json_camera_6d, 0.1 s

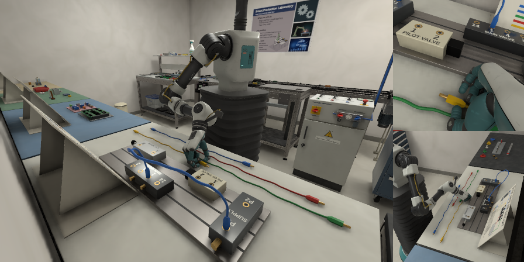R 21 134 695, 31 95 8, -70 29 -66, 12, tips 17 28 106, 17 67 108, 6 43 74, -10 41 66, -21 39 59. Base. Camera 385, 0 -92 -38
{"arm": {"position": [0.021, 0.134, 0.695], "rotation": [0.646, -0.142, -0.750, -0.699, 0.285, -0.656], "gripper": 0.012, "thumb": [0.017, 0.028, 0.106], "index": [0.017, 0.067, 0.108], "middle": [0.006, 0.043, 0.074], "ring": [-0.010, 0.041, 0.066], "little": [-0.021, 0.039, 0.059]}, "base": [0.000, 0.000, 0.000]}

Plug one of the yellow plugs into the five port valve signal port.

{"arm": {"position": [0.021, 0.135, 0.695], "rotation": [0.646, -0.141, -0.750, -0.699, 0.286, -0.656], "gripper": 0.013, "thumb": [0.018, 0.027, 0.107], "index": [0.017, 0.067, 0.108], "middle": [0.006, 0.043, 0.073], "ring": [-0.010, 0.041, 0.066], "little": [-0.021, 0.039, 0.060]}, "base": [0.000, 0.000, 0.000]}
